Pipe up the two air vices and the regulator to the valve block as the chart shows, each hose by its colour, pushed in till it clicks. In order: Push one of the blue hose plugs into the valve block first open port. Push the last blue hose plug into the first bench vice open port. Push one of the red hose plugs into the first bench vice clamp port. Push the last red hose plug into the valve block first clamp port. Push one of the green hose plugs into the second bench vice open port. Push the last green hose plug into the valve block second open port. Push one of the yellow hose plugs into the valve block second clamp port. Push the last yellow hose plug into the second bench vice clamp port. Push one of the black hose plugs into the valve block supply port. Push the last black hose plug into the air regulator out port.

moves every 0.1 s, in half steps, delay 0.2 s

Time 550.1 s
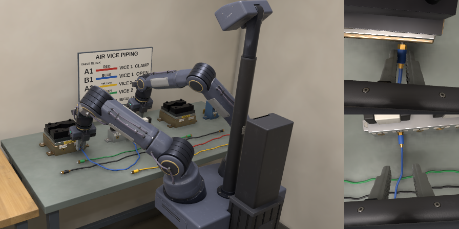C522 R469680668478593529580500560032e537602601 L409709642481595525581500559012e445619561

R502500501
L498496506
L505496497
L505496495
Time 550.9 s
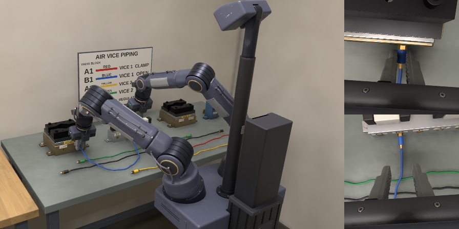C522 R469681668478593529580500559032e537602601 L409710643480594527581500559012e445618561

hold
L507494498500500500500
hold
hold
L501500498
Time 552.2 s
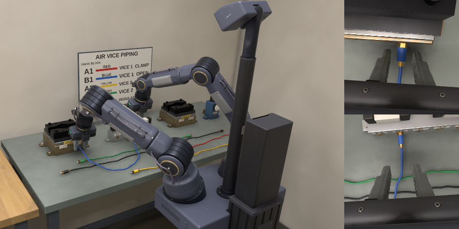C522 R469680668479593529580500560032e542597610 L409709642480594527581500559032e445618560

R536488497 L510480492
R564478494500504500500 L516466486
R588470494500510500500 L524452481
R603468492500518500500e572456480 L532448481500496500500
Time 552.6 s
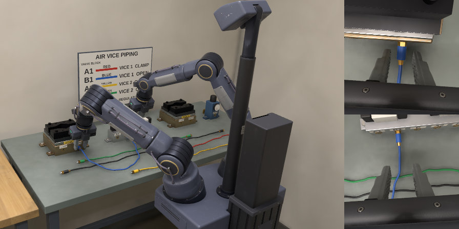C522 R474679668479593529581500559032e550591613 L410707641480594527581500559032e447615558

R610466492500524500500e576460477 L539450484500490500500
R611466494501528498500e576466472 L547458487500482500500
R609466494501530498500 L552466491500474500500
R609466494500530500500 L557474496499470502500e531468508
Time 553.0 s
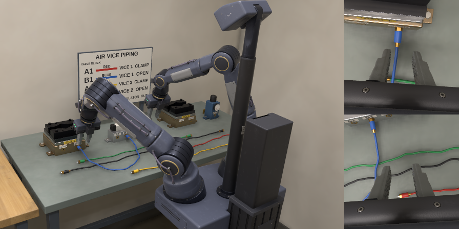C522 R496672666482593532588501547032e567582608 L417696637479594526578500563032e453606555

R610468492500530500500 L560482501499470502500
R610466492501530498500 L561490504500468500500
R610464492501530498500e594488490 L564496507500466500500
R607466495501530498500e599492501 L562498508500468500500
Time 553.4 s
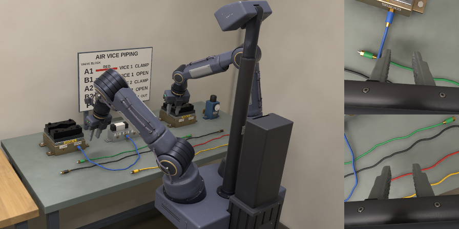C522 R519665665489593535596501527032e586577603 L429692637473594521562501578032e460599557

R600472497501528498500e595498508 L556500508500472500500
R593476500501526498500e591504509 L552502507500472500500
R592480504500524500500e577508499 L552502507500472500500
R589486509500524500500e547510469 L550502507500474500500
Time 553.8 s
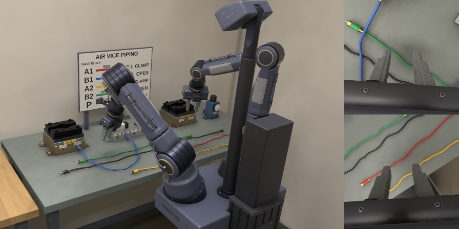C522 R541659664497593536600501507032e607577605 L442692639469594514542500591032e464597564

R590490518501526498500 L552502507500474500500
R598496528501528498500 L556502508500472500500
R600506543501528498500 L560502509500468500500
R597518555500530500500 L564502509500466500500
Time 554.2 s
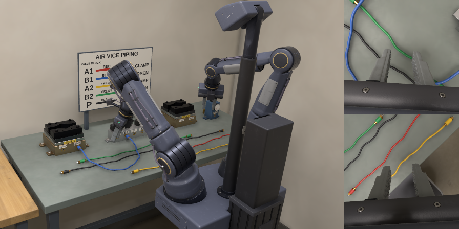C522 R560657667503593535599501489032e614579596 L453693641466594507523501597032e468596571

R585526564502530501500 L562502508500468500500
R575534569502530499500 L562502508500468500500
R567542576501530498500 L564504509500468500500
R558546579501530498500 L564504509500468500500
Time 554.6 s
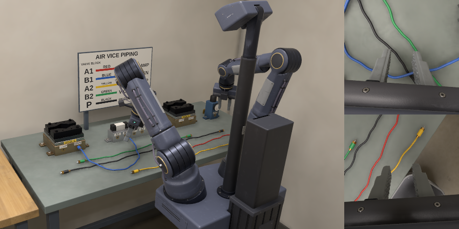C522 R579662680511593534595501468032e612578601 L466693643465594499498501600032e473597580

R551548580502528499500 L562502508500468500500e519510538
R549548579502528501500 L564502509500468500500
R549546579502528501500 L562502508500468500500
R550548584502530499500 L562502508500468500500
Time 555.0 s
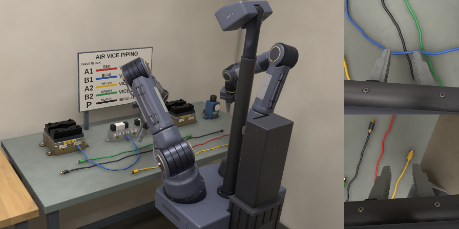C522 R592673697519594530585499448032e621582626 L480694645467594490474501596032e478598589

R548550583502530499500 L562502508500468500500
R547550583502528499500 L564502509500468500500
R546546578504524501500 L561502506500472500500
R544546576504520501500e523562570 L559502505502478501500e523512529
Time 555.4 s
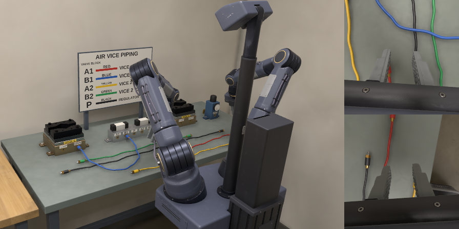C522 R603685715525594525572499431032e631594647 L494695647470594482451501587032e485600597

R538538566502512499500 L550502507502486501500
R529532553502506499500 L540502506
R518518536 L526502503501498498500
R507504514 L511500499
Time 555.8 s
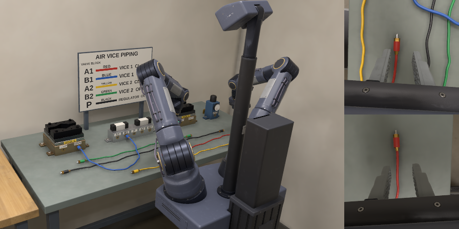C522 R612694731528593522563499422032e634605660 L506696650472594479439500579032e490602602

hold
L499498498500500500500
R501498498500500500500
R501498498
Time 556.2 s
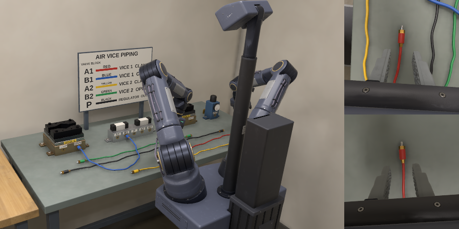C522 R613696734528593523563500422032e635607661 L508696650473594478439500579032e491602603

hold
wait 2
R497496495 L497500495
hold
R497496495
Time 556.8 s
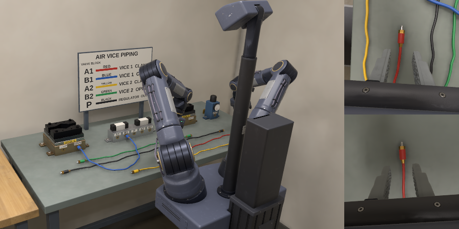C522 R613696734528593523563500422032e635607661 L508696650473594478439500579032e490602603

hold
hold
R504514501 L496514493
R509532504 L490532489
R513550507 L487552486500498500500
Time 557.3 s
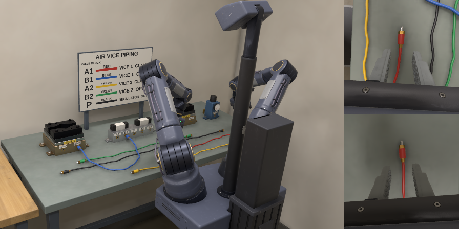C522 R613696734528593523563500422032e635607661 L508696650473594478439500579032e490603603

R516556508 L486558484
R516556508e512538524 L484558483
R515546506 L485548486
R509530504 L490532489
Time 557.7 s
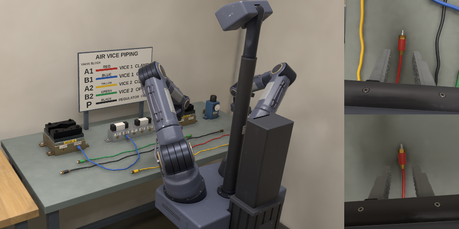C522 R616708736528593522563500422032e636614666 L505708647473594478438500579032e489606606

R506520502 L494522492
R502508501
hold
hold
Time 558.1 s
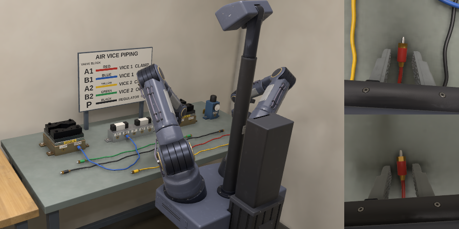C522 R618714737528593522563500422032e637617668 L503714646473594478438500579032e488608607

R501498498500500500468 L499500498501500498468
hold
hold
hold
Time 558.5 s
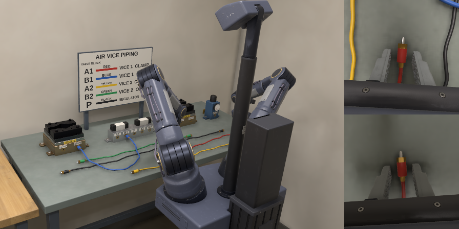C522 R618715737528593523563500422032e637617668 L503714646473594479438500579032e488608607

L499500496
Le496504501
hold
hold
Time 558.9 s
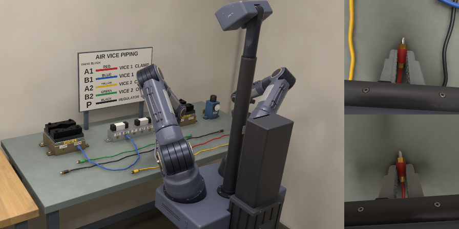C522 R618715737528593522563500422013e637617668 L503714646473594479438500579013e487608607

R499494498 L499496496
R493476494 L495478495
R484452490 L489454495
R469428484500494500500 L481430493502506501500
R454414478500486500500e490456468 L471416490499514502500e484462450
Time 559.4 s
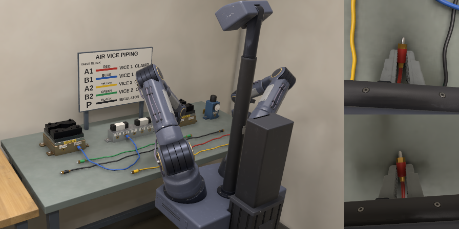C522 R617711737528593522563500422012e636614666 L502711645473594478438501579012e487606604

R439412472500476500500e491456464 L461414490500524500500
R432422468500472500500 L454424488500532500500
R423430463500468500500 L448430484500534500500
R416440459500468500500 L446440484499532502500
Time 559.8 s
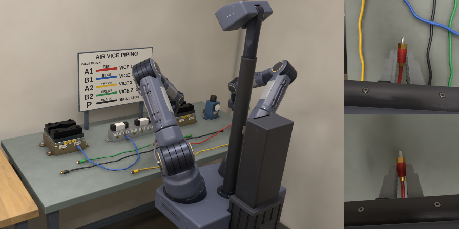C522 R606694732525593526572500431012e633604659 L495694644471594483449500586012e483597591

R412450456500470500500e484478483 L444450483499530502500
R409458453500472500500 L442458483500530500500
R407464453500474500500 L441466482500528500500
R403468452499476502500 L441472482500526500500
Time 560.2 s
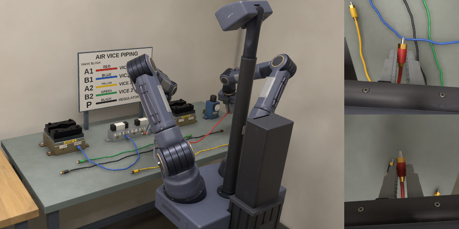C522 R588682724518593532586500450012e629598654 L483682641467594490472500596012e479592578

R403476452498476501500e477502517 L441476482500524500500
R405480452500478500500e475508524 L441478480500524500500
R407484451500478500500e468510529 L441484480500522500500
R404486448500478500500e460510533 L439488480500522500500
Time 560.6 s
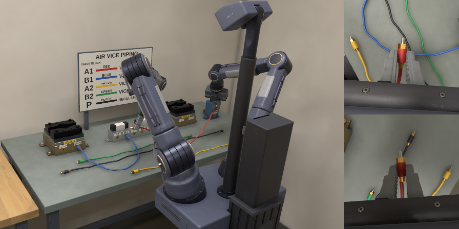C522 R567676713512593534594500466012e624597656 L470676637466594497491500600012e476589567

R402490449500480500500e453514537 L439490480500520500500
R403494452500482500500e447518538 L439492480500520500500
R404496450499482502500e441520536 L439496480502520501500
R404498450499482502500e435520535 L441498480502518501500
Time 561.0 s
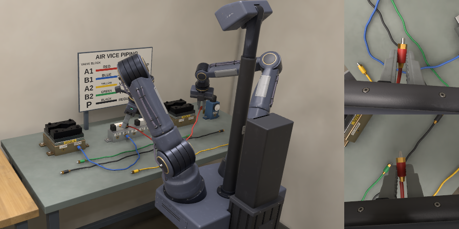C522 R545673703507593536598500482012e613600664 L457674633466594502508500600012e474588558

R403500452500482500500e428520531 L441500480499518502500
R401502451500480500500e421522527 L439502480499520502500
R401504451500480500500e418524522 L439504480500520500500
R405506452499480502500e417526515 L442506483500520500500
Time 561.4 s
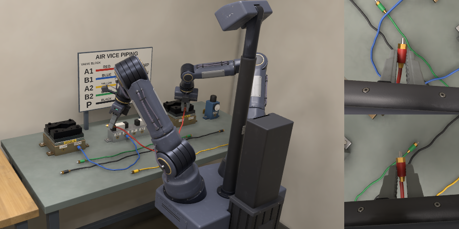C522 R524673692502593536600500495012e598604670 L443674629466594507522500597012e473589552

R401510451501478502500e414528511 L440510484500522500500
R402512456502476501500e414530504 L440512486500524500500
R402516458500474500500e413532500 L440516486500526500500
R403520458499474502500e417534495 L441520489502526501500
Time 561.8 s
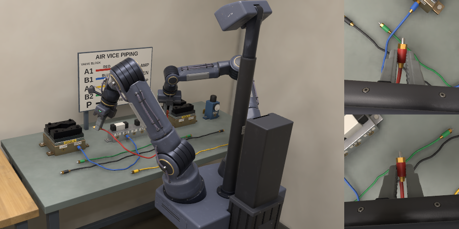C522 R502675682496593536599500511012e579610672 L430676626468594513538500593012e470590549

R403526460499474502500e420538491 L440526491502528501500
R402534462499470502500e419542487 L440534492500532500500
R407542469499468502500e427546487 L441542497499534502500
R413550475501466502500e433550488 L446550500499534502500
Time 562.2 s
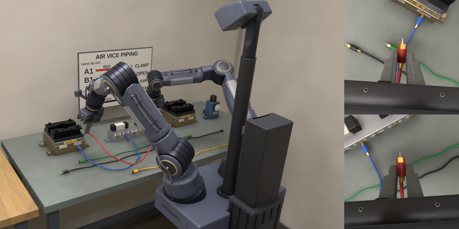C522 R480681673489593534595500531012e560618670 L416682624472594520557500583012e463596547

R418562481501466502500e439556490 L449562505500534500500
R428570489499470502500e447558490 L454570509500532500500
R446574500499480502500e456558493 L463574513502522501500
R463568509499490502500 L475566516501510502500
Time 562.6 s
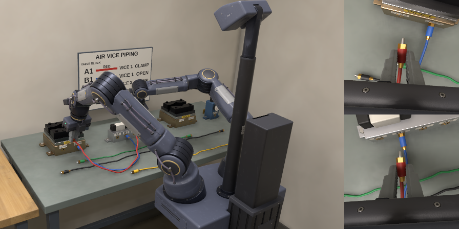C522 R461693667481593531585500553012e547630667 L404694624478594526576500565012e451607548

R480556511 L484552512
R491538510 L493536511
R498518506 L498518506500500500500
hold
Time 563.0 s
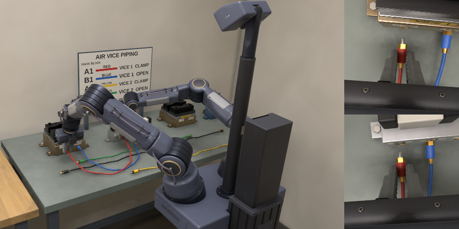C522 R453707669479593529581500559012e542638667 L398708627479594528580500560012e446616552

L502498499
hold
hold
hold
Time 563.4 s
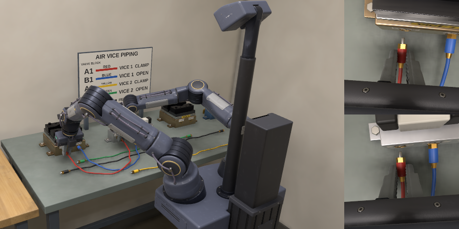C522 R453709669478593529581500559012e542638667 L398710628480594528580500559012e445616552

R504498499 L504496501
R506500502 L506496502
L506496502
hold
hold
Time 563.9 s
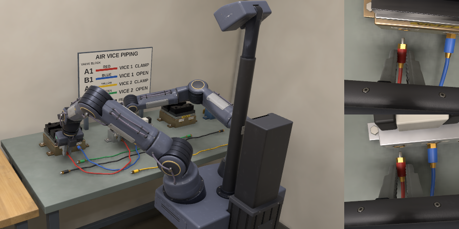C522 R453709670478593529581500559012e542638667 L398710628480594528580500560012e445616553

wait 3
R499498502502498501500 L499496504
R497498503504498501500 L496496507498502499500
R496498507 L496496509
R495498511 L495498511
R495498511 L495496513
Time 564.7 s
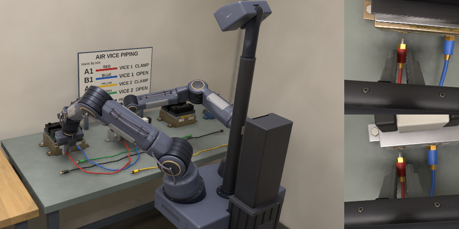C522 R453709670478593530580500560012e541638666 L397709629480594527581500559012e445617554

R492498514 L493498513e492516508
R489496520 L490496516e490516506
R486496521 L489496518
R484496523 L489496520
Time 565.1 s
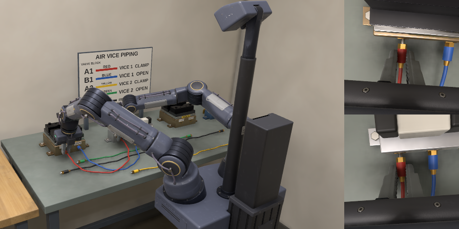C522 R452709672479593529580499560012e540640666 L396709631481595526581500559012e443620555

R483496525 L486496521
R483496525
R486496523506500508500 L493496513
R492498514 L499496504
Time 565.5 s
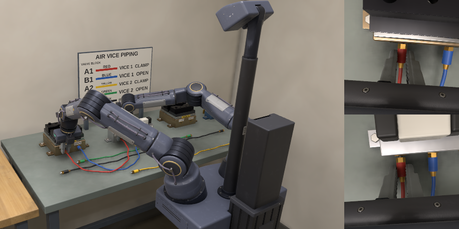C522 R451709672481594528580499559012e539641665 L395709632481595525581500559012e443621557

R498498506e510496509 L505496495
R499498504e507498506 L507496496
Re503502503
hold
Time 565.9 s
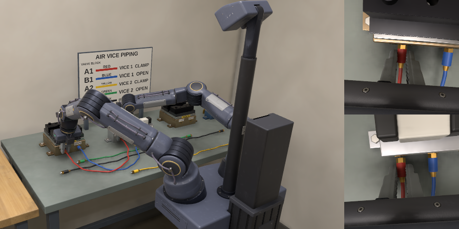C522 R451709672479593530581499559012e540640666 L395710632480594527581500559012e443620556

R498496506
L505496497500500500520
hold
hold
hold
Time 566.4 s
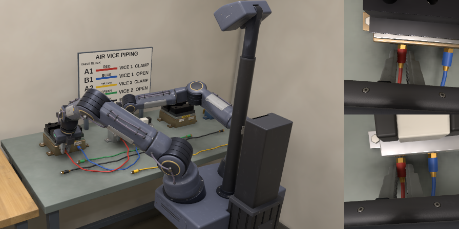C522 R451709672479593530581499559012e540640666 L395710632480594527581500559014e443620555

R499496504503500503500 L505494497
R502498501512500509500 L509478490
R504500499519500515500 L515456481
R504500501513500512500 L524432471
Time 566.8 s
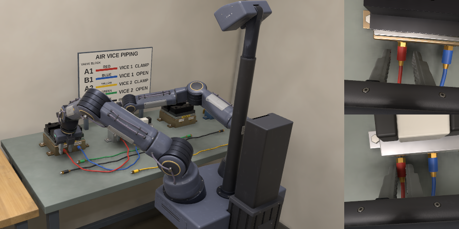C522 R451709672478592531581499559012e541639666 L396709631480594527581500559032e444618554

R501498504 L531414463
R497496512 L531414463
R492496516 L527426468
R489496520 L519442474
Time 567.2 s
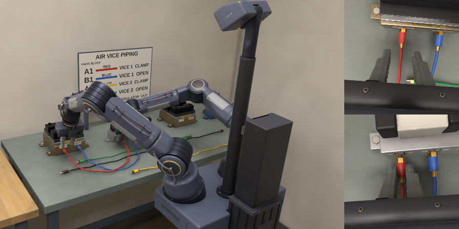C522 R451710672472588538581500559012e542637666 L401693624480594527581500559032e452606546

R488496522 L515458483
L508478492
R494496515
R500496506
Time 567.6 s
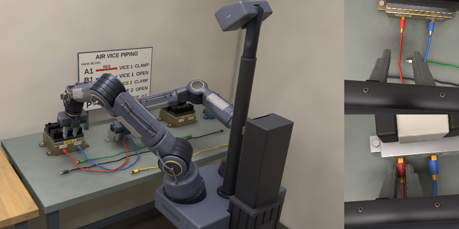C522 R451710673473589537581500559012e541638666 L404682619480594527581500559032e458601542

R507496498 L502498501
R507496496
R507496496
hold
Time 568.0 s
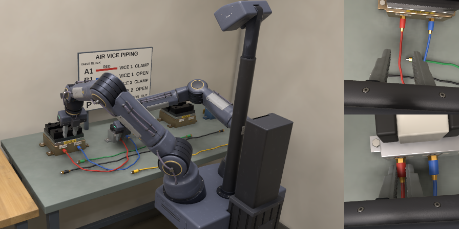C522 R451710673472588538581500559012e542637666 L404682620480594527581500559032e458601542

hold
hold
hold
hold
L504496499
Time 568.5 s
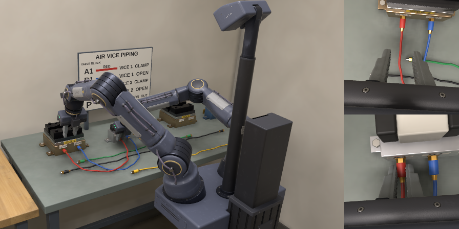C522 R451710673471588539580500559012e542637666 L404682619480594527581500559032e458600542

hold
hold
hold
R507496496501500498520
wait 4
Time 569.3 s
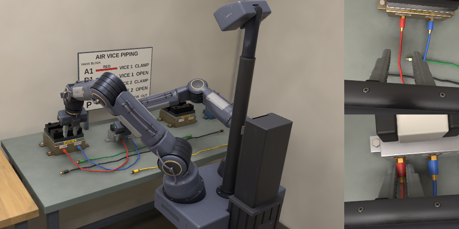C522 R451710673472588539580500560021e542637666 L404682619480594527581500559032e458600542

hold
R505488495 L508500502500498500500
R514468487e509488504 L520504509500496500500
R525450482500504500500 L531506516502486501500e504496509
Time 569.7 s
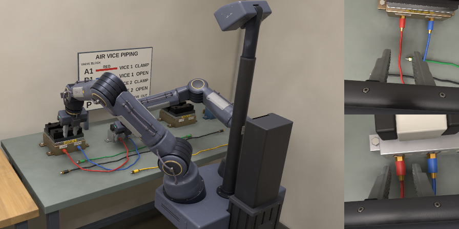C522 R451710673472588539580499559032e542637666 L404682619480594527581500559032e458600542

R539442484498508499500 L537508518501474502500
R551442488498516499500 L539508518499466502500
R556452498498526499500 L538506520500466500500
R558468509496532499500 L533508517500466500500
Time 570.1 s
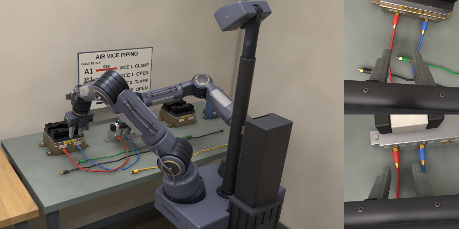C522 R459697669474588540584500554032e548628667 L412684623475594524569500572032e460598546

R562478516497536497500 L531508514500466500500
R563486521497538497500 L533506515500468500500
R562494523496538499500e524490512 L533506515500468500500
R563498527498538499500e527494515 L533508517500466500500
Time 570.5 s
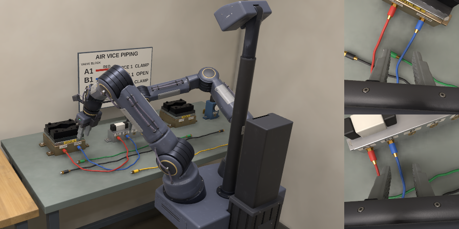C522 R471692672486589543595500531032e553622668 L418686627470594517549500587032e463596552

R561502528498536499500e526496513 L533508517499468502500
R561502528496536499500e526494513 L531508514499468502500
R561502526496536499500e527494513 L533506515500468500500
R561502526496538499500 L533506515500468500500
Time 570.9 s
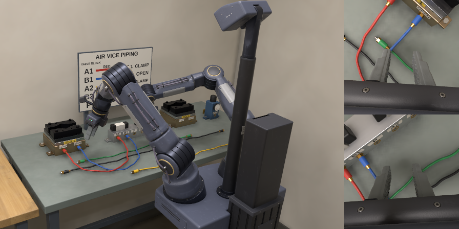C522 R484693678499590543600500503032e559620671 L425688631466594509526501597032e464596559

R559502526496538501500 L533506515500466500500
R560502524498536501500 L532508513502466501500
R559502526498536501500 L534508513502468501500
R559502526498536501500e532500513 L534508513499468502500e501512537
